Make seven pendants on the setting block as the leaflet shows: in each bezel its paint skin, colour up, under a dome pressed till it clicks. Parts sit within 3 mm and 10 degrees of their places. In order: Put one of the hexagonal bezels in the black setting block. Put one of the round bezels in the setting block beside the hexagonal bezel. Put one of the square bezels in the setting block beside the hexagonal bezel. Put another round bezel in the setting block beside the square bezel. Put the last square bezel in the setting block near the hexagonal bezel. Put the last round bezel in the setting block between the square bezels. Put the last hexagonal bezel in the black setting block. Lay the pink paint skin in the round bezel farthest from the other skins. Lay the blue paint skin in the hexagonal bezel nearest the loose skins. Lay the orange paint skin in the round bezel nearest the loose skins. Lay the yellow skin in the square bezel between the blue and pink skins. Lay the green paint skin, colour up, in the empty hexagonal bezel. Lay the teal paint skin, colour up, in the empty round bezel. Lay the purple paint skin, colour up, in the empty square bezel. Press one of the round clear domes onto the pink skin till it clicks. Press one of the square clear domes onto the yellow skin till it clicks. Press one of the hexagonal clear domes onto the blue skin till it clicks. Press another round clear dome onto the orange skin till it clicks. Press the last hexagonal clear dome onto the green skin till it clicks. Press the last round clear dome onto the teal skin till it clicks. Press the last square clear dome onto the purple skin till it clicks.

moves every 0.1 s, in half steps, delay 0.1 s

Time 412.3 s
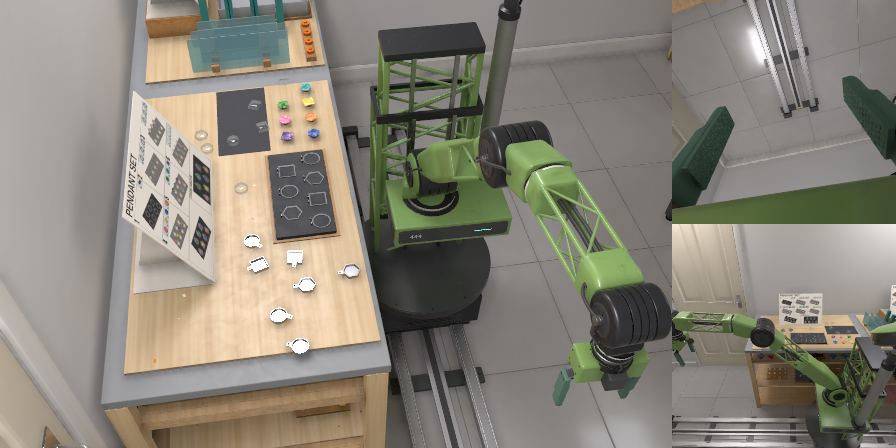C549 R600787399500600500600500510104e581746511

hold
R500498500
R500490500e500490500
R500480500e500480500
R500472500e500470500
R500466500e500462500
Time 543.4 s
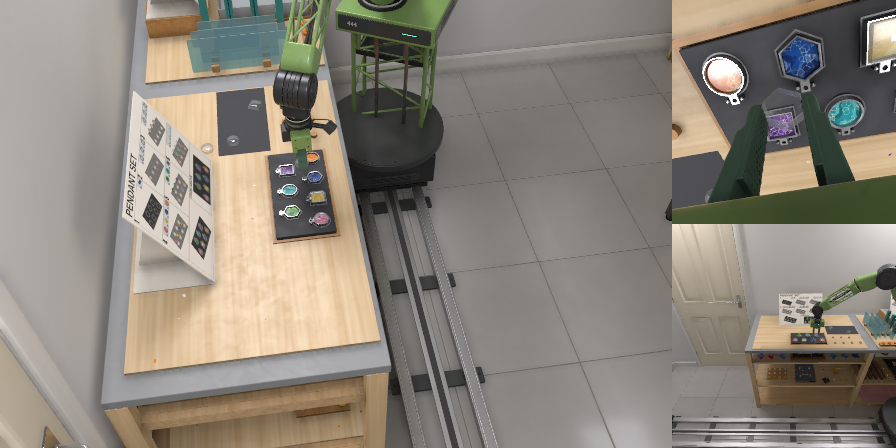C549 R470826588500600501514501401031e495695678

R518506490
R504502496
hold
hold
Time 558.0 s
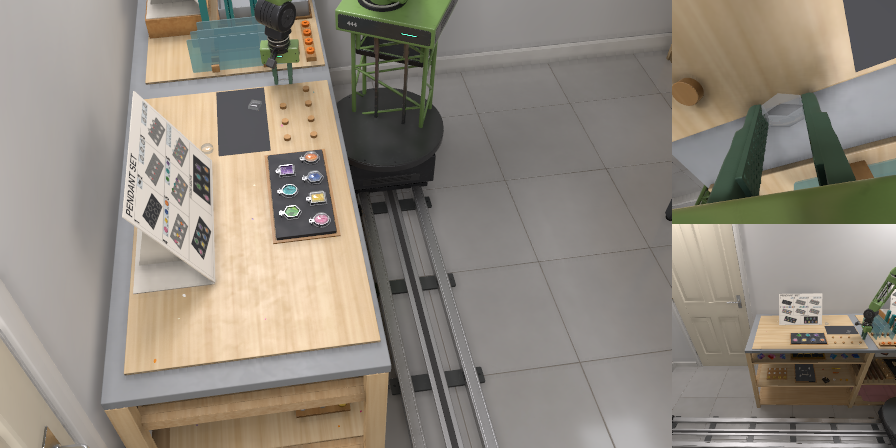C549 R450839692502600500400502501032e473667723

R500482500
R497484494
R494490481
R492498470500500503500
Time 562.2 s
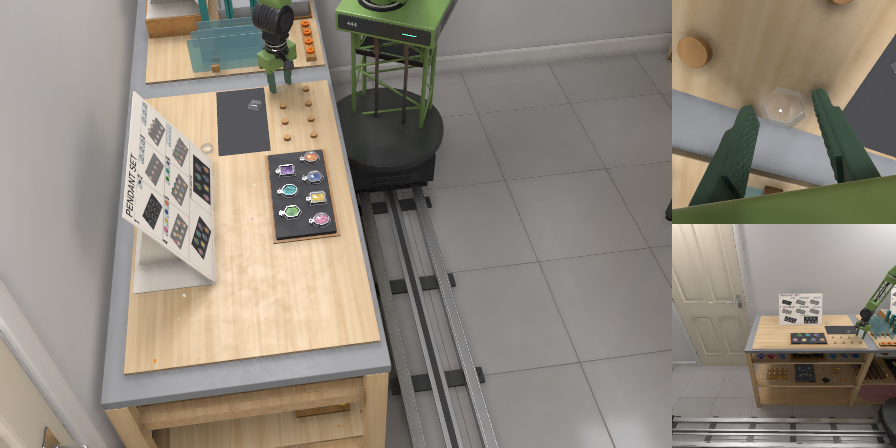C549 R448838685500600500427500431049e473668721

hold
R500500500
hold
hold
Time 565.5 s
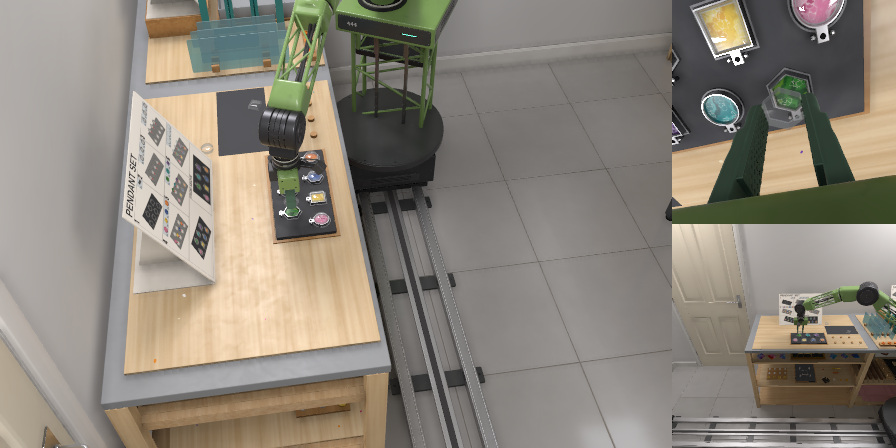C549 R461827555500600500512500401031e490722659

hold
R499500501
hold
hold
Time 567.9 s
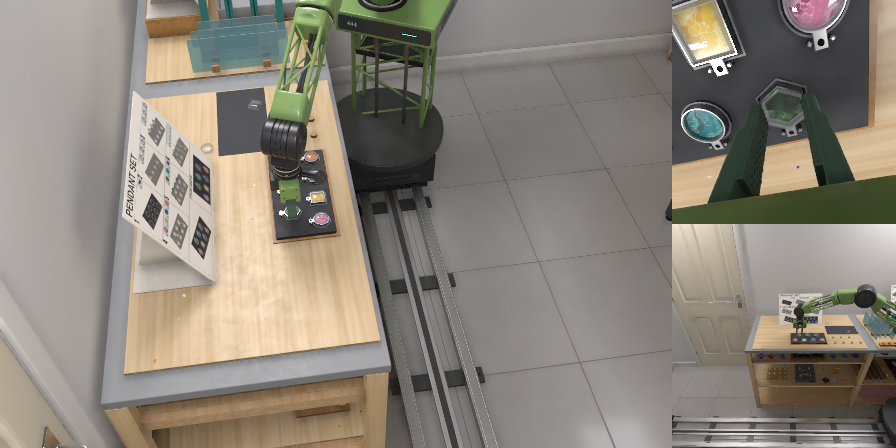C549 R461834555500600500512500401032e490726657

hold
hold
hold
R500486500
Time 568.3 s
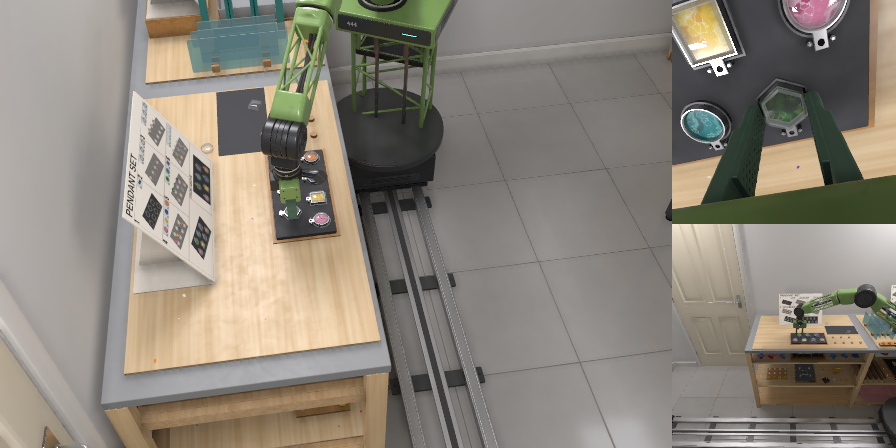C549 R461834555500600500512500401037e490726657

R497472503500500500513
R482460519500496500500
R461460538500490500500
R438470559500480500500
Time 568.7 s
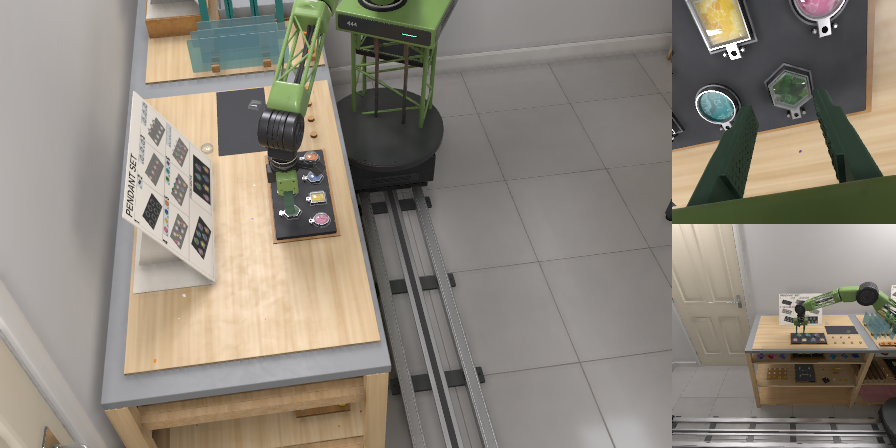C549 R459827557500600500514500401050e490722659

R423486575501472499500
R415498582501470499500
R415500582500470500500
R417500584500470500500
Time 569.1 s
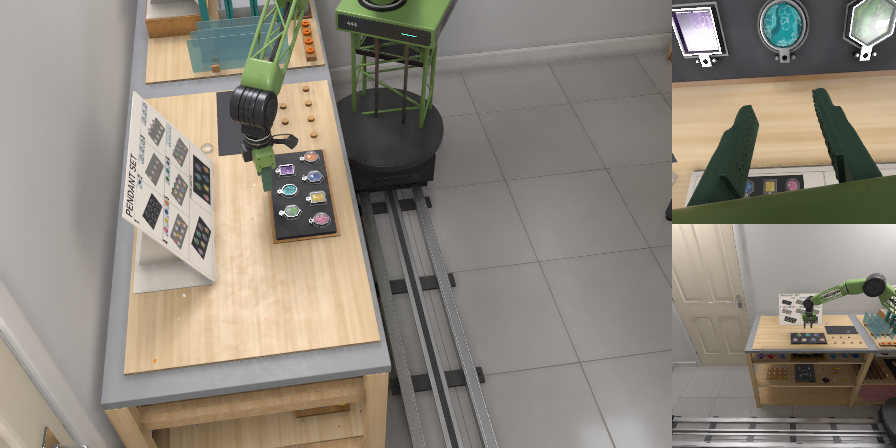C549 R442825575500600500534500406050e481711670

R417498584500470500500
R415500582500470500500
R415500582501470501500
R415504582501470501500
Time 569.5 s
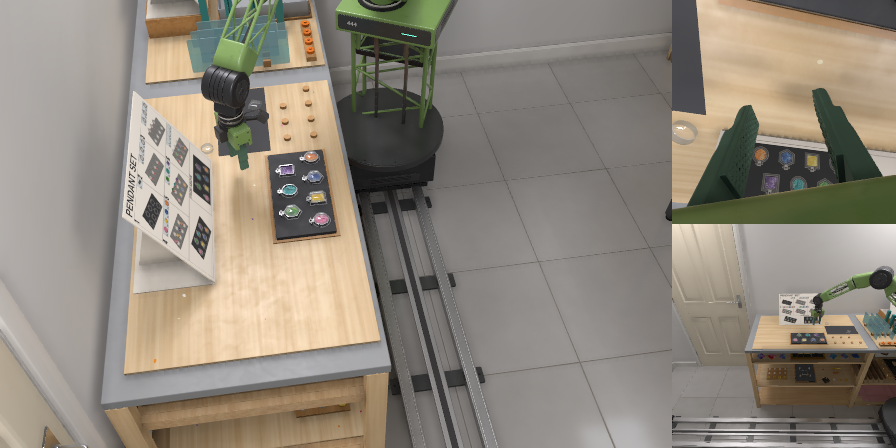C549 R424825594500600499555499417050e470703681

R417506581500470500500
R420518578501470499500
R426526573501472501500
R445526553501478501500
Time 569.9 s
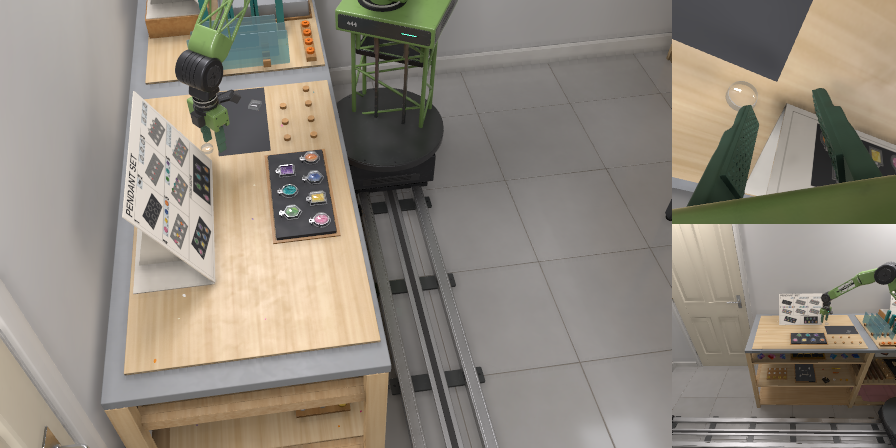C549 R406827612500600500573499432050e459699691

R467518532500486500500
R485512516
hold
hold
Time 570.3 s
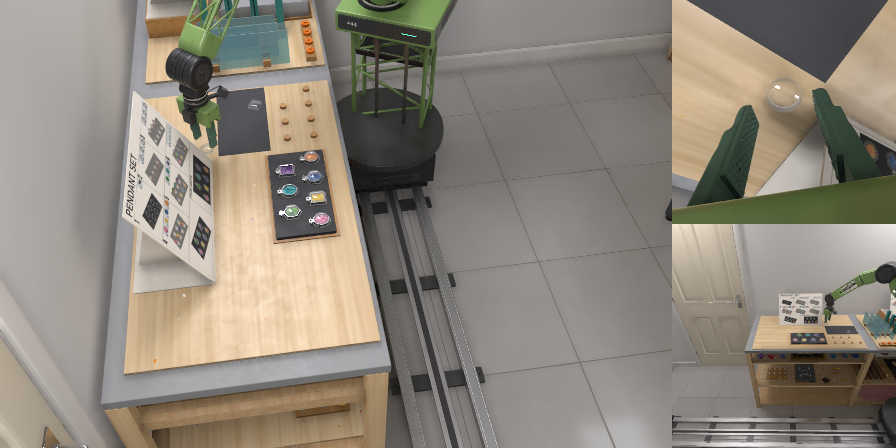C549 R400831619500600500579500439050e454699695

hold
R499516499
R499534499
R499536499
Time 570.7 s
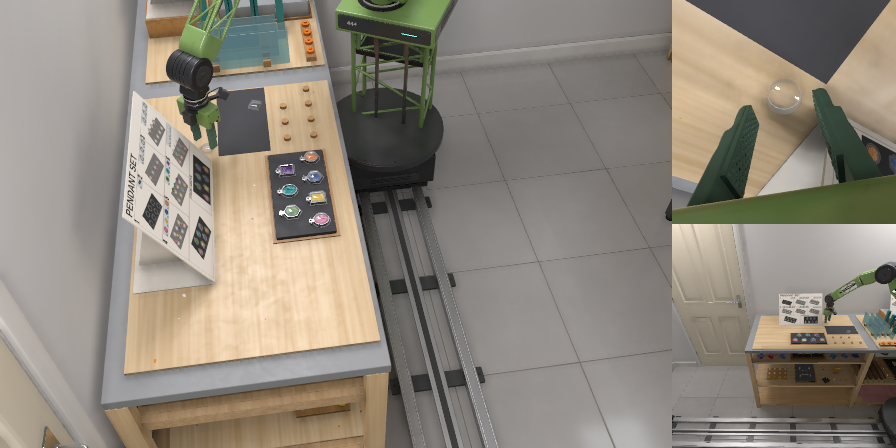C549 R400833619500600500579500438050e453699694

R500526500
hold
R500504500
R500500500500500500481
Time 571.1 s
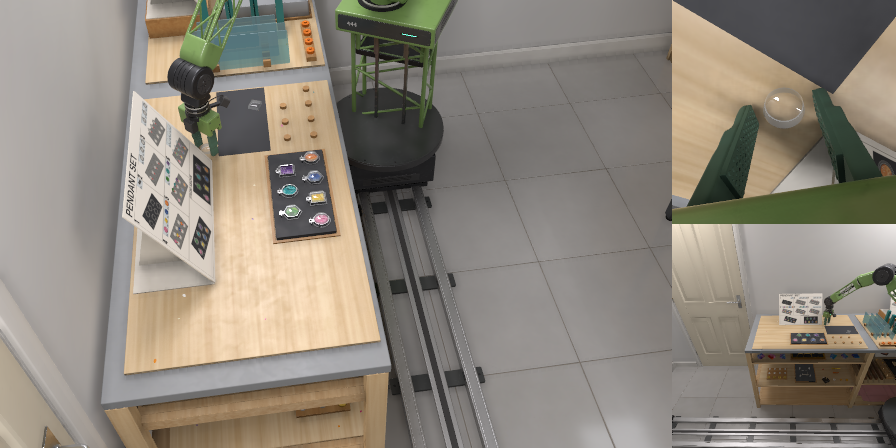C549 R400838619500600500579500438050e452702692

hold
hold
hold
hold
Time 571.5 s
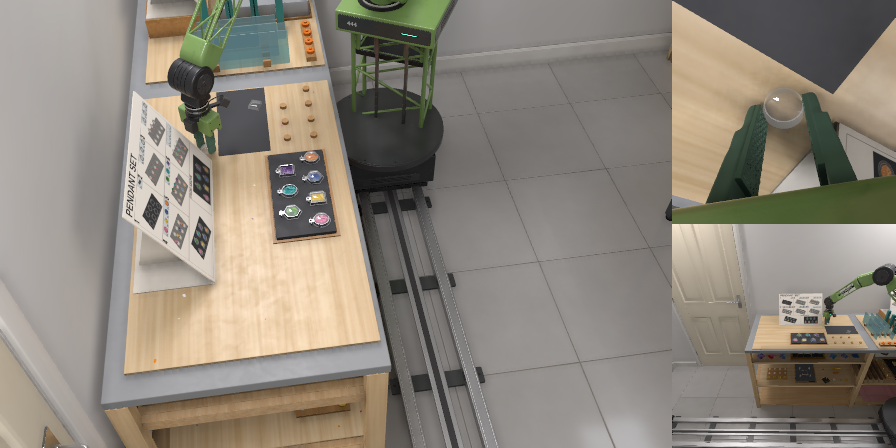C549 R400838619500600500579500438033e452703692

hold
R501486501
R504472499500500500492
R515452489500504500500
R529442479500512500500
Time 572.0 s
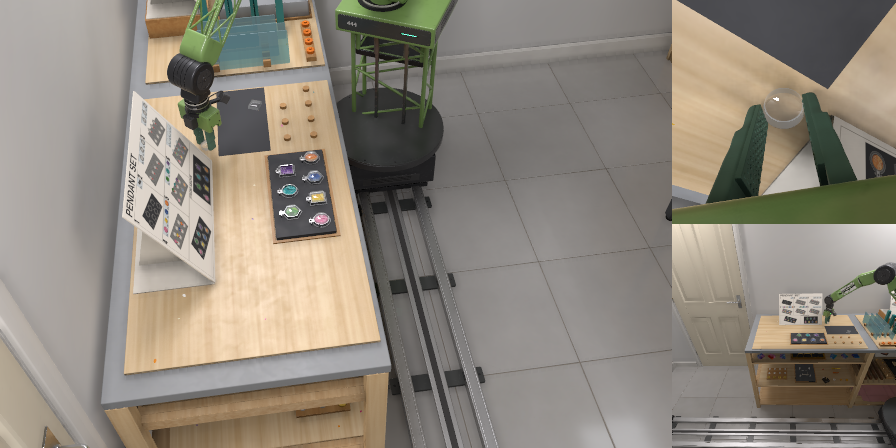C549 R400834618500600500578500438033e453701693

R557450459500522500500
R584470440500532500504
R595490430500536500500
R597496431500534500500
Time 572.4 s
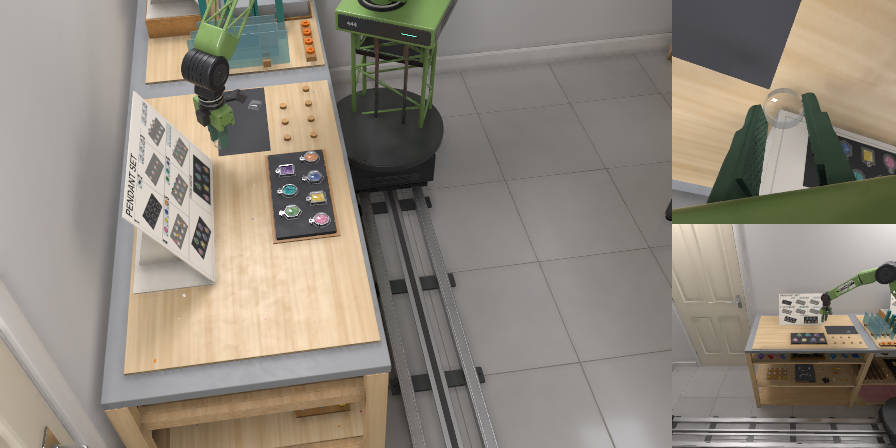C549 R414825607500600500565500424032e462697691

R597500431500534500500
R598502430500536500500
R597500431500536500500
R597504431499534499500
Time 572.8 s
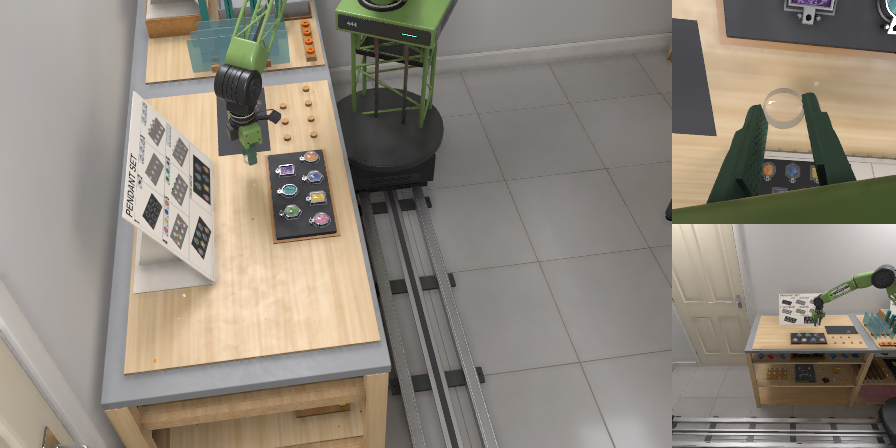C549 R436824591500600500542501409032e475700682

R594510431499534499500
R588514436500534500500
R566512454500526500500
R541510471499516499500
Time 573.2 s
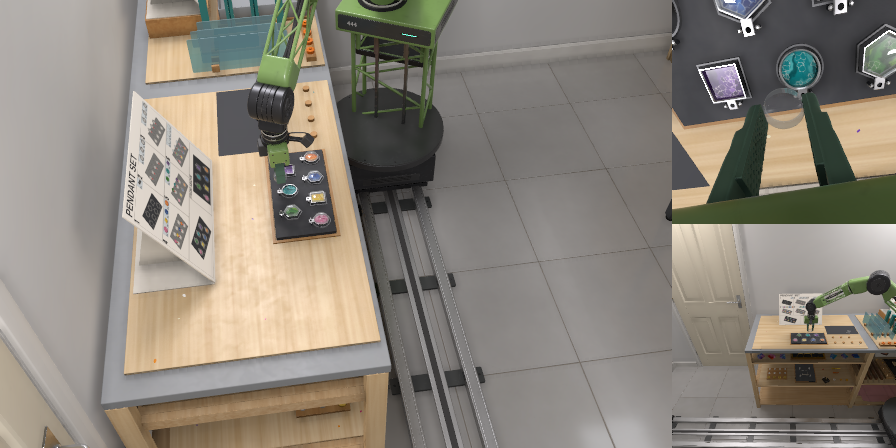C549 R455827576500600501517501402032e486706672

R518504487499508499500
hold
hold
hold
R500514500500514500500
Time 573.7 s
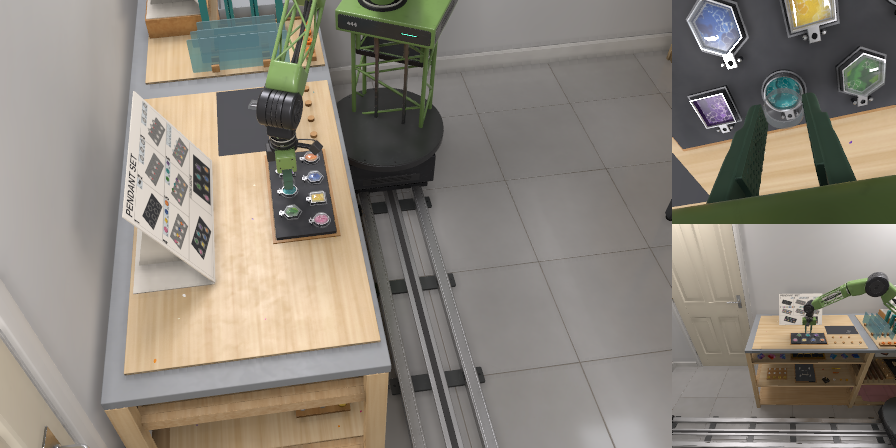C549 R459827573500600500512500401032e489708669

R500526500500526500500
R500528500500526500500
R500518500500518500500
R500514500500510500500
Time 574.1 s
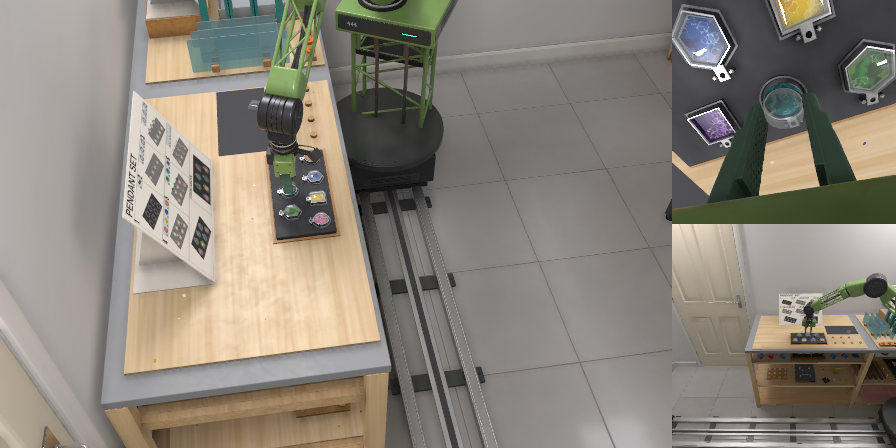C549 R459832573500600500497500400032e489710668

R500512500
hold
hold
R500512500
R500522500
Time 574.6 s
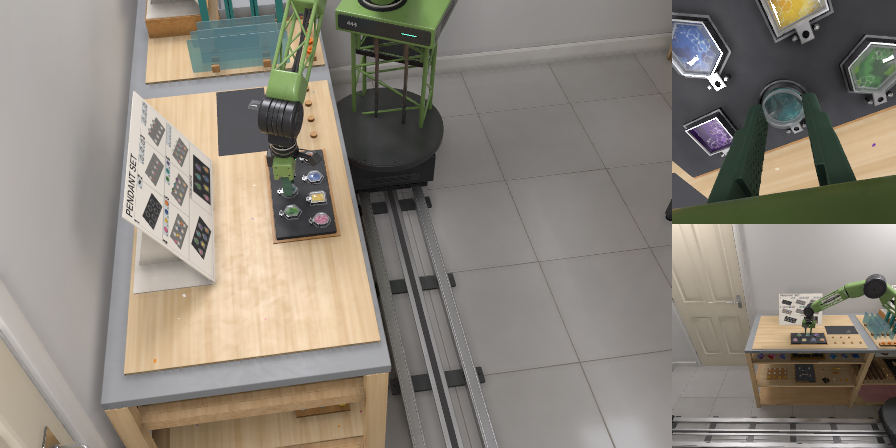C549 R459834573500600500493500400032e488711667

R500530500
R500534500
R500534500
hold
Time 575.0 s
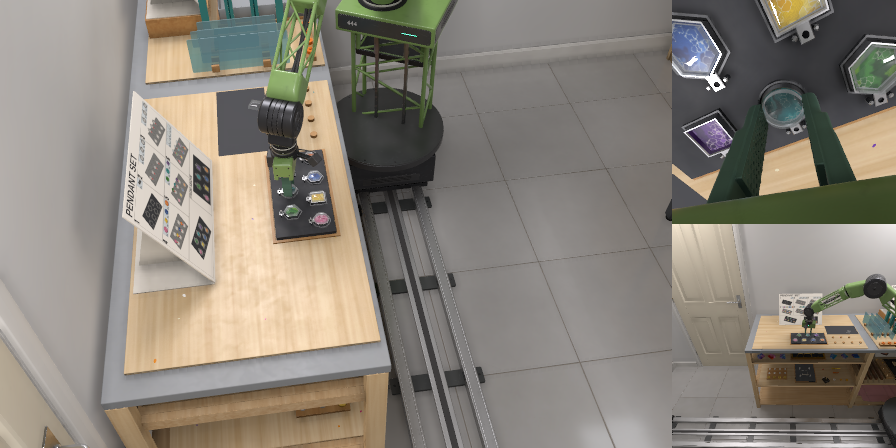C549 R459834573500600499493499400032e488711667

hold
R500516500
R500502500501500501510
R500498500500500500507
hold
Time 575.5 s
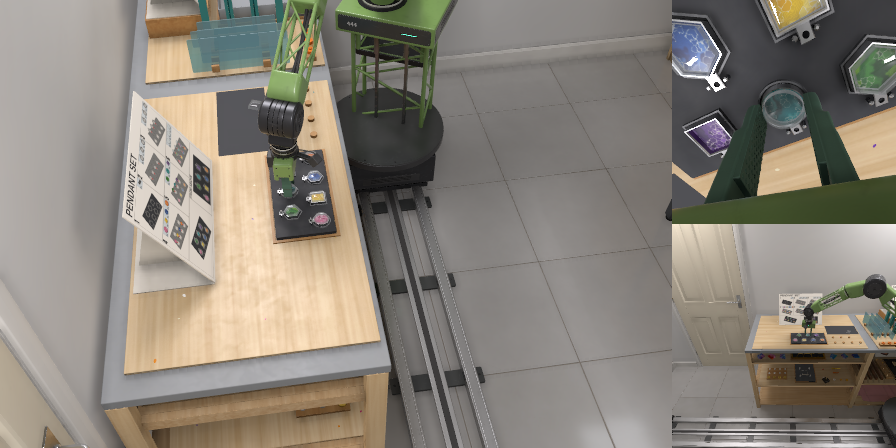C549 R459834573500600500493500400038e489711667

hold
hold
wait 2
R500486500
R498472504500500500508
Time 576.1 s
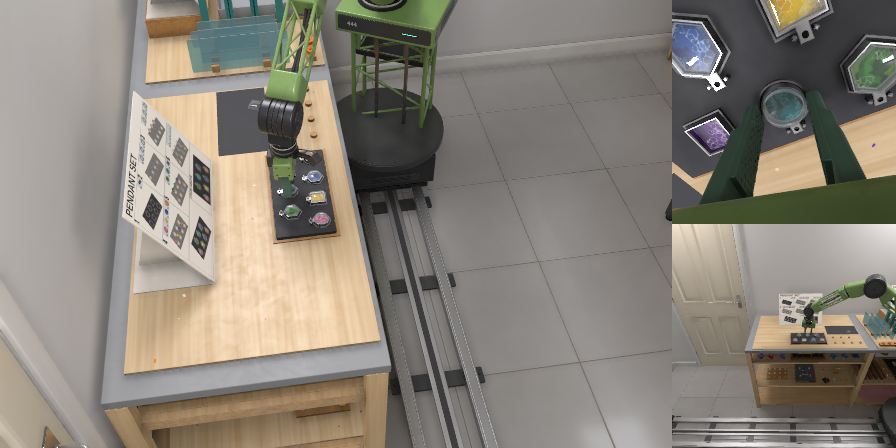C549 R459834573500600500493500400039e488711668

R492462524
R484462547500502500500
R474470575500506500500
R466484596500508500500
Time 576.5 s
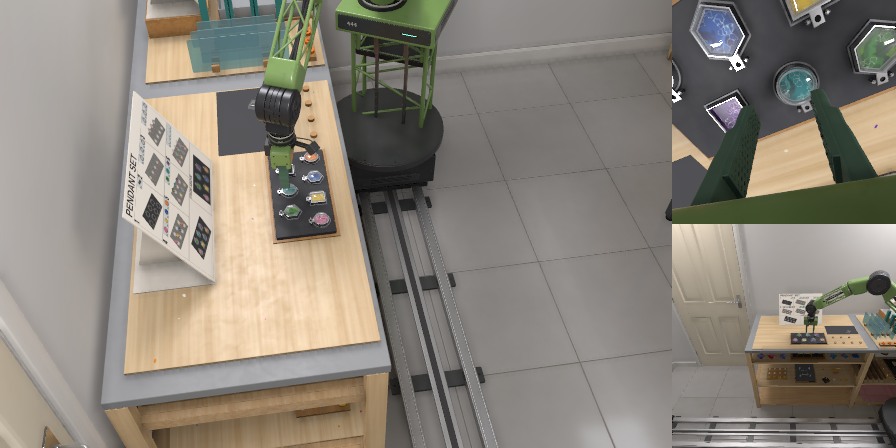C549 R457827579500600500492500400047e488704673

R462496604500506500500
R464498606503506500500
R464500606503508500500
R464500606500508500500
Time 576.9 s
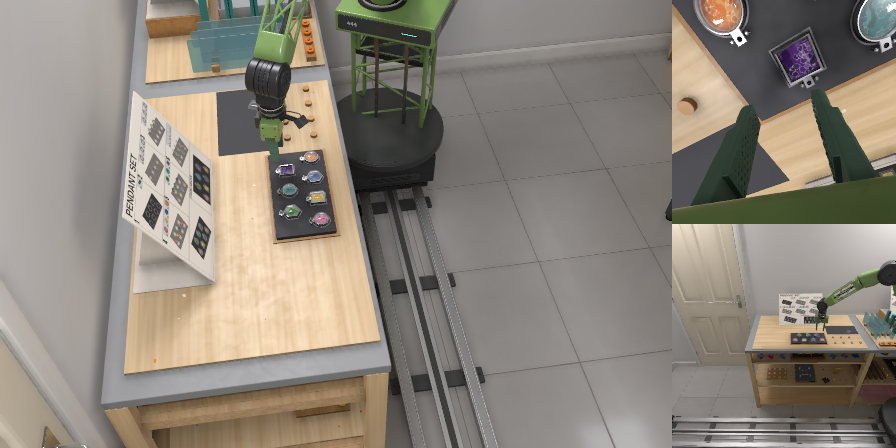C549 R450824601500600500487500401047e484690686

R464498606500508500500
R462498604503508500500
R462500604503506500500
R464502606500506500500
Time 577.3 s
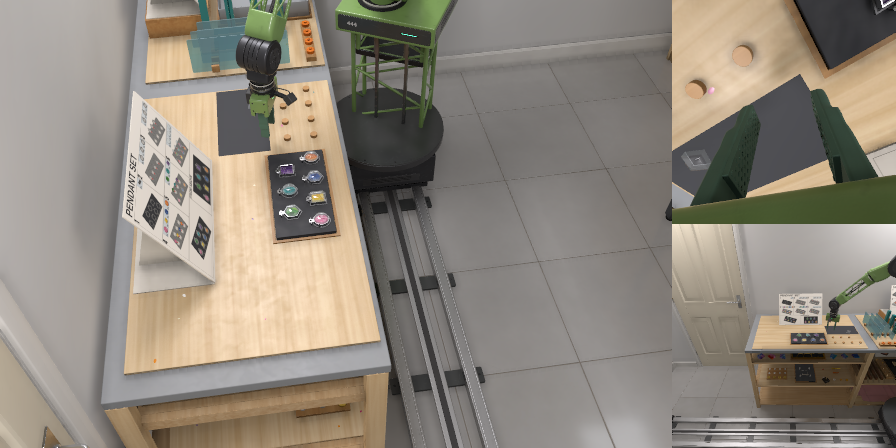C549 R443824625500600500481500402047e479680699

R464504606500508500500
R462508604501508499500
R464518600503506500500
R467526592503506500500
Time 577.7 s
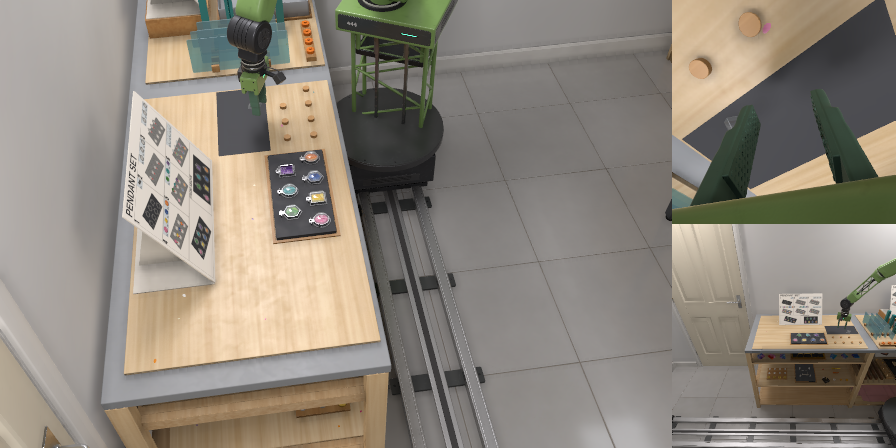C549 R435825649500600499476499403047e474673712

R477526567500506500500
R484518542500504500500
R493508519
hold
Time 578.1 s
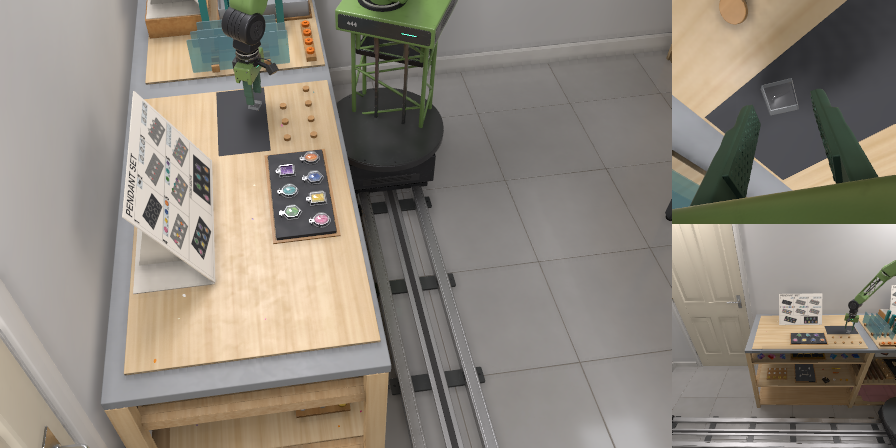C549 R430830665500600499472499404047e469672718

hold
hold
R500520500
R501536499
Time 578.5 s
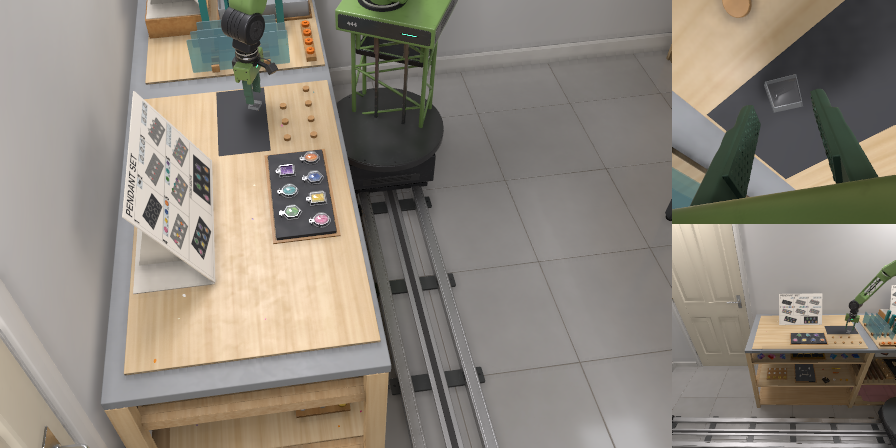C549 R430831665500600500472500404047e468672718

R500538497
R500526500
hold
R499502499
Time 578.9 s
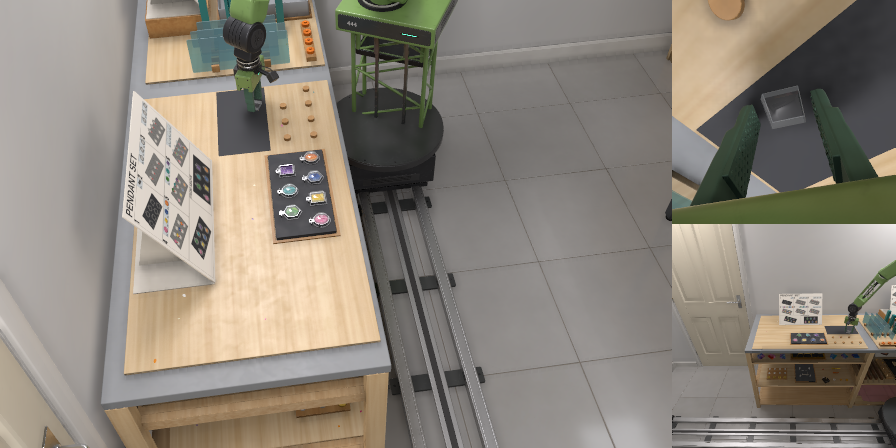C549 R430838665500600500472500404047e466676714

R500500500500500500481
R500502500
hold
hold
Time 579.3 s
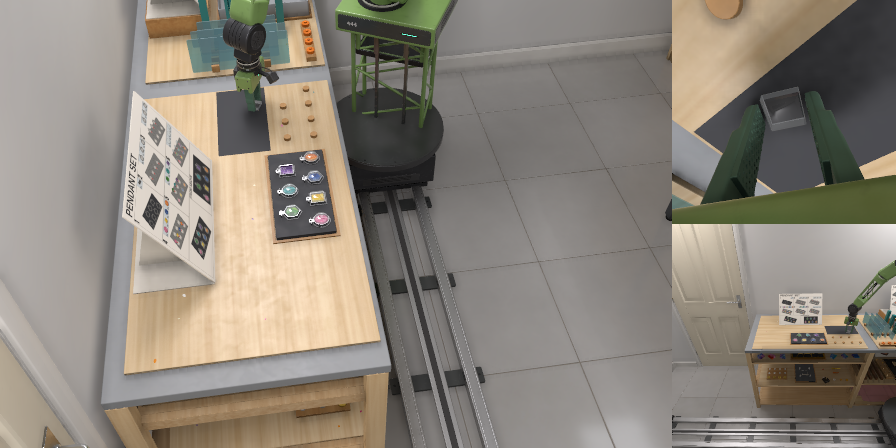C549 R430838665500600500472500404031e465676713

hold
hold
R500486500
R500470497500498500492
R505452487
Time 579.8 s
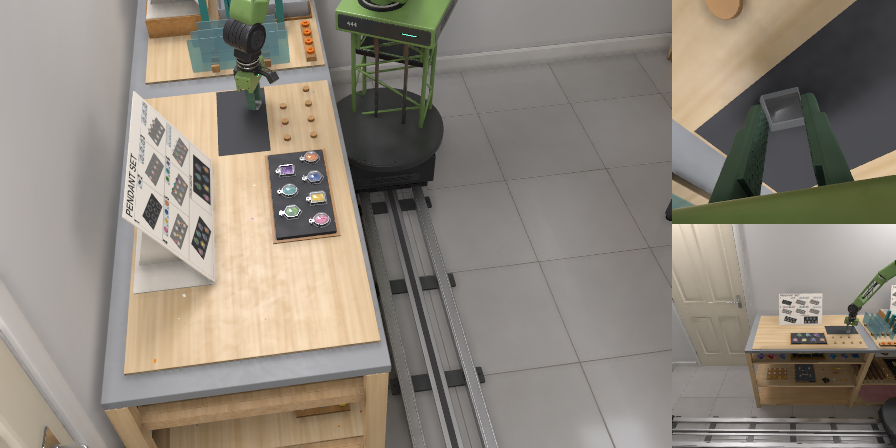C549 R430837665500600500472500404030e466676714

R511444474500496500500
R523452444500490500500
R532468417500486500500
R539486403500484500500
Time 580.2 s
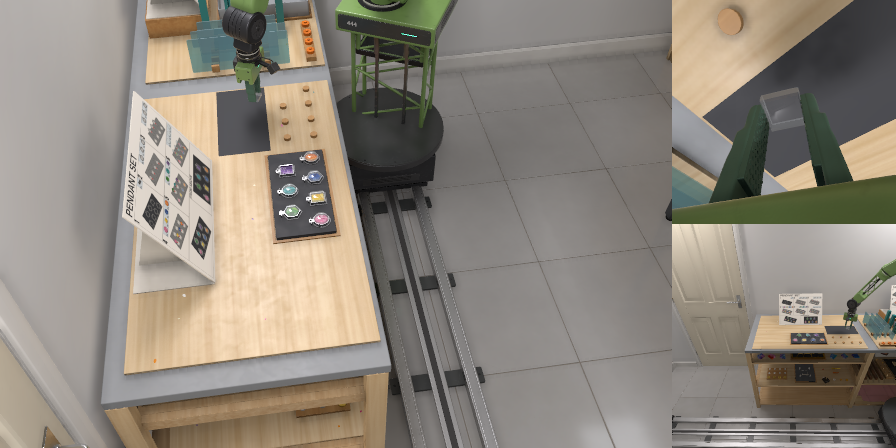C549 R432826658500600500476500403030e472671716

R540494401500484500500
R540500401500484500500
R540504401499484501500
R540500401497484500500
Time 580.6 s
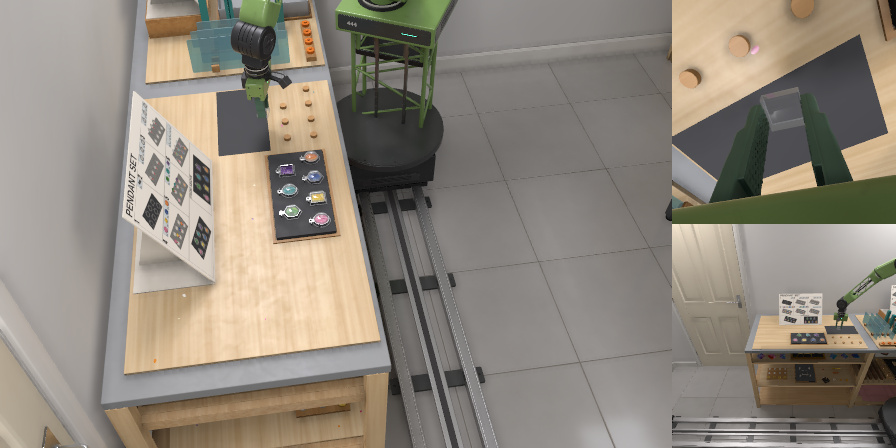C549 R440824636500600501488501401030e478677705

R540500401499484499500
R539504400500484500500
R540506401500484500500
R540510404499486499500
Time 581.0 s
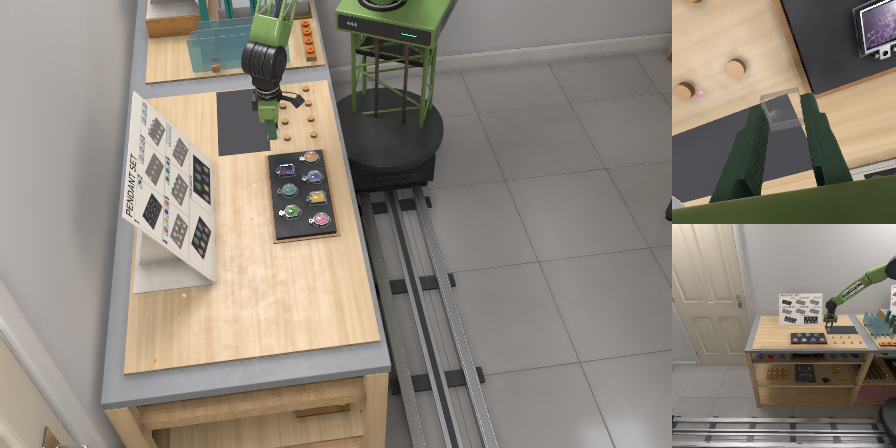C549 R449825614500600501501501400030e483685693

R536514411497486500500
R526514433499488501500
R519510458500492500500
R507504481
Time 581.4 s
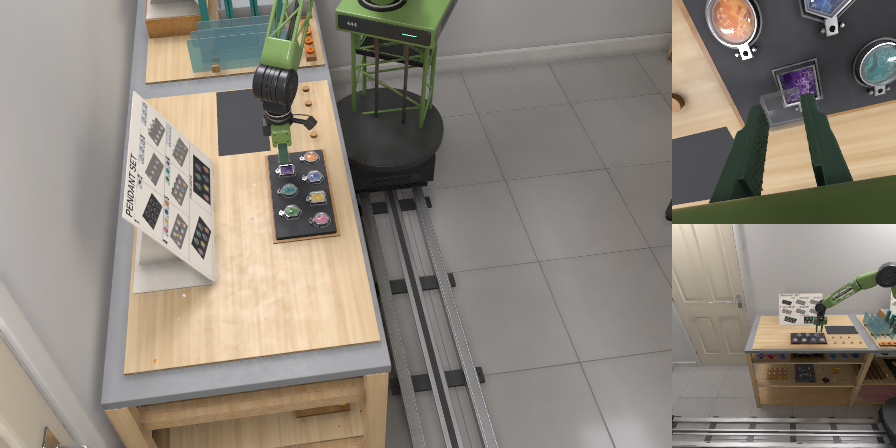C549 R456827595500600501511501401030e487694681

hold
hold
hold
R501514501500502500500
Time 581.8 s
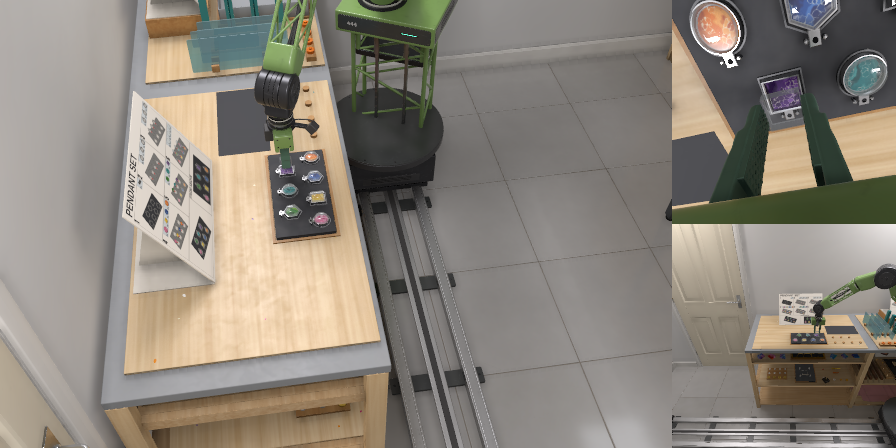C549 R456828592500600500513500401030e488696680

R501526501
R500528500500502500500
R500520500
R500512500
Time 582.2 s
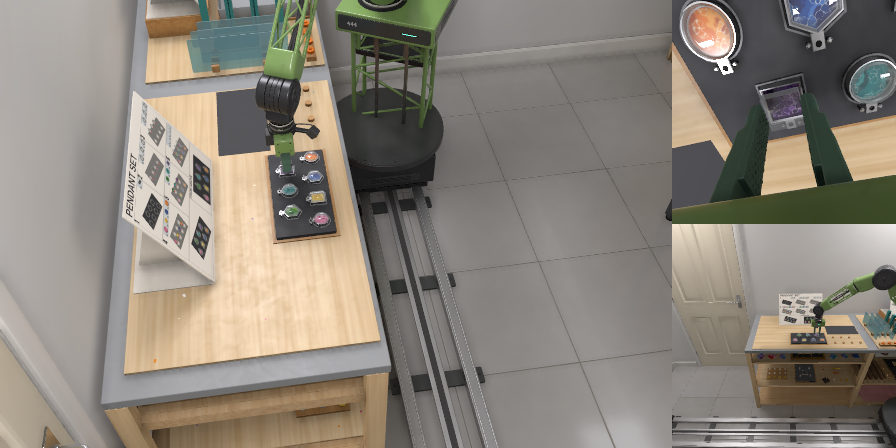C549 R457832592500600501511501401030e487698678

R500510500
hold
hold
R500514500
R500524500
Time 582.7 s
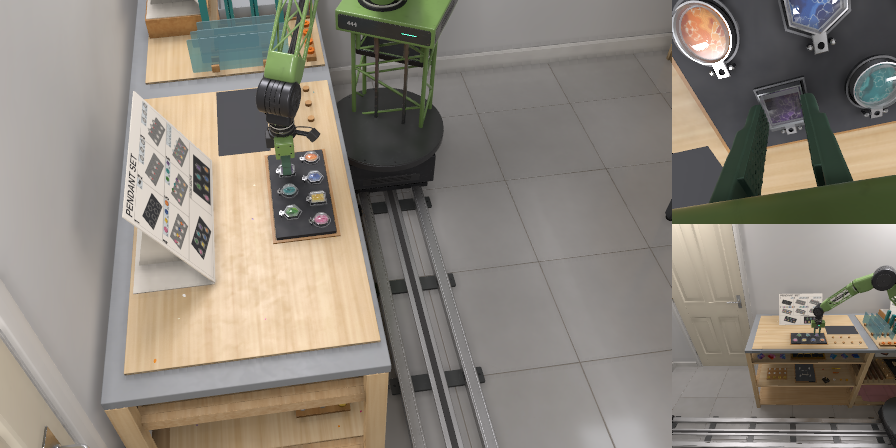C549 R457834592500600500511500401030e487699677

R500530500
R500536500500500500500
R500536500
hold
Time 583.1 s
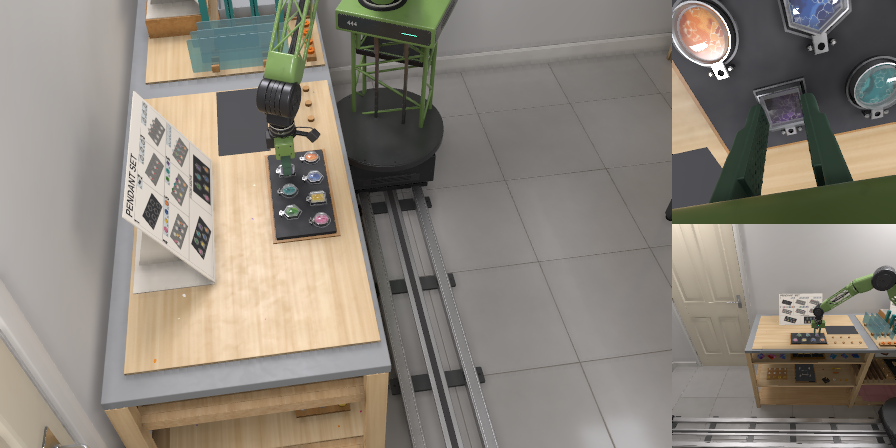C549 R457834592500600500511500401030e487699677

hold
R500518500
R500502500500500500510
R500500500500500500506
hold
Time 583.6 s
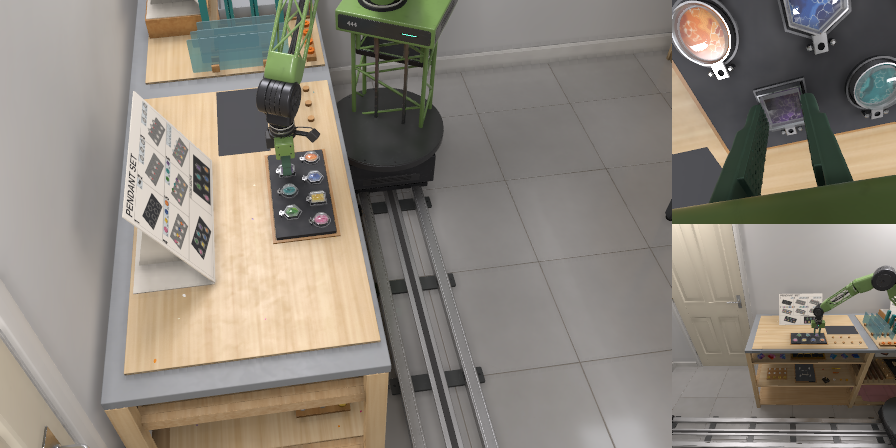C549 R457834592500600500511500401032e487699677

hold
hold
hold
hold
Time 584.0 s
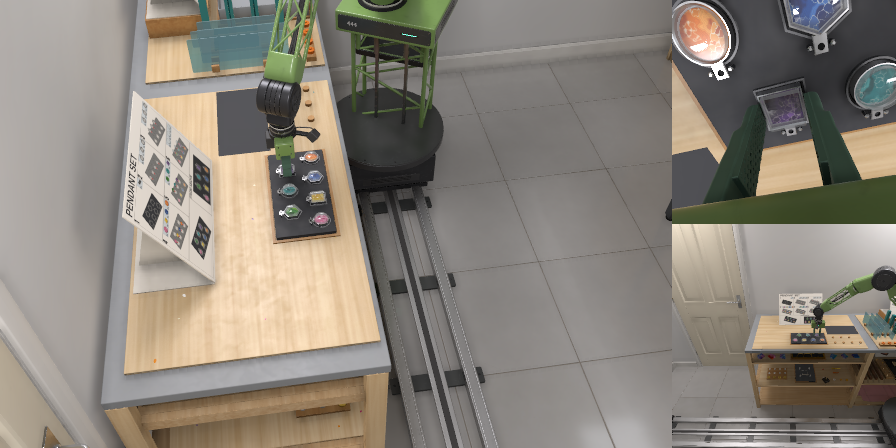C549 R457834592500600500511500401036e487699677

R500486500
R500468500500500500540
R501444499500500500540
R503428497500500500540
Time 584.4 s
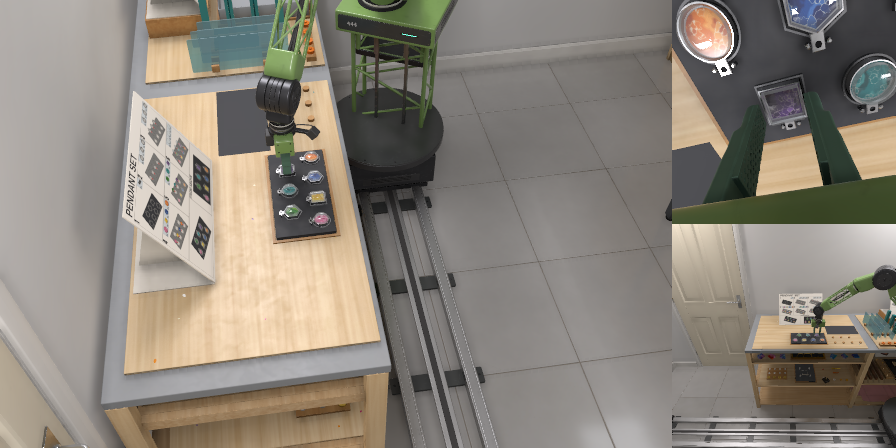C549 R457831592500600500511500401037e487697679

R512408492500500500540
R522394486500500500540
R538398476500498500528
R554414464
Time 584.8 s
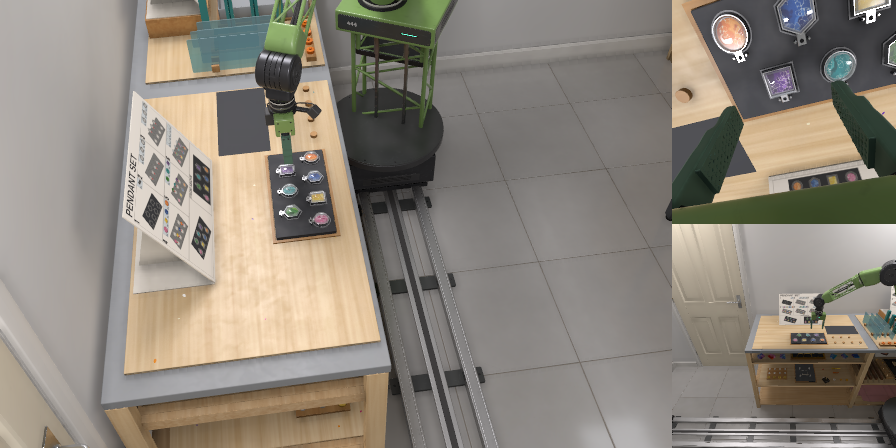C549 R459811590500600500511500401090e491689685

R572452451
R582484445
R567500455
R544502471
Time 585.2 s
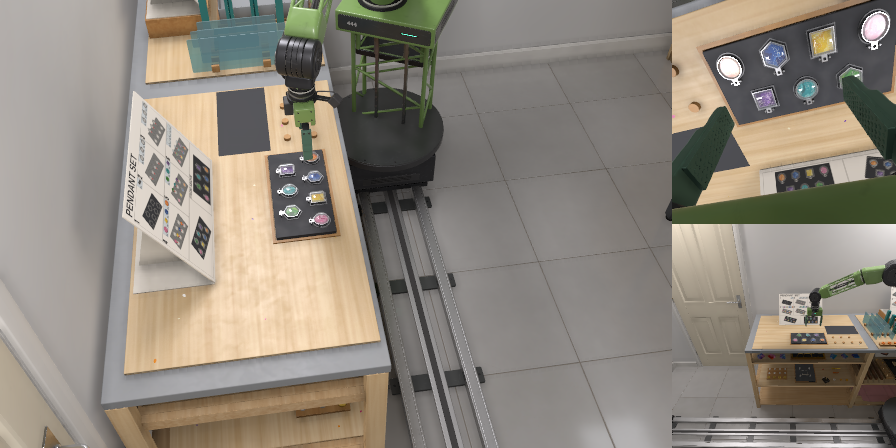C549 R474798580500600500512500401104e500689683

R520500487
R507502496
hold
hold
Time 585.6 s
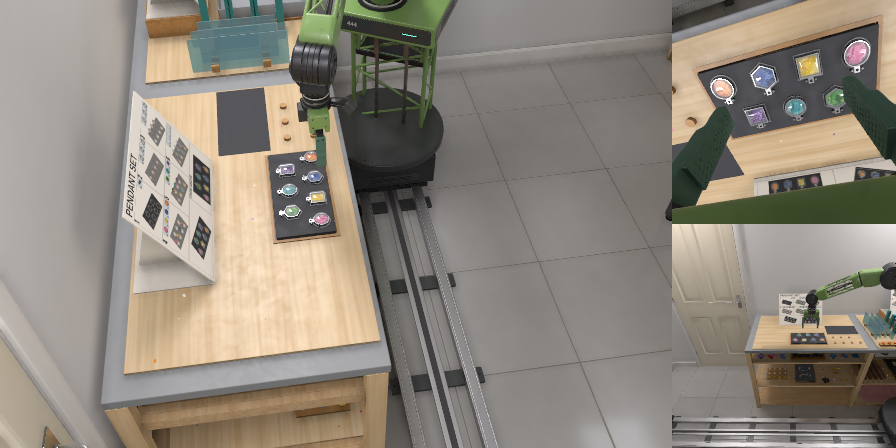C549 R480799576500600500512500401104e503691680

hold
hold
hold
hold
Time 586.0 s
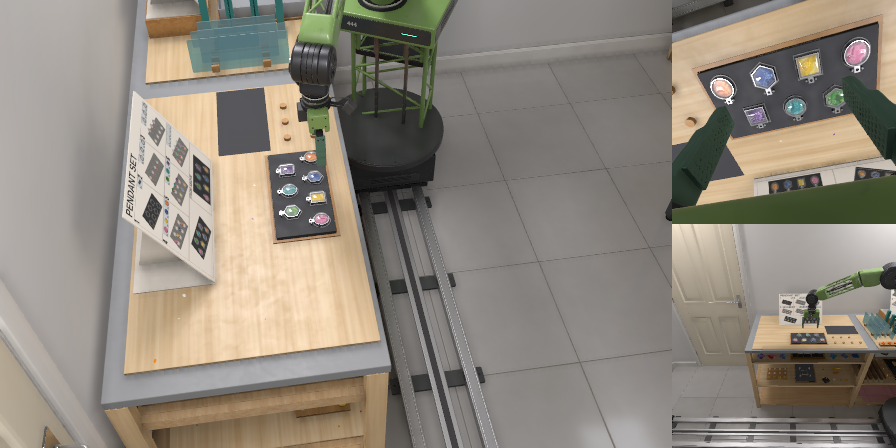C549 R480799576500600500512500401104e503691680

hold
hold
hold
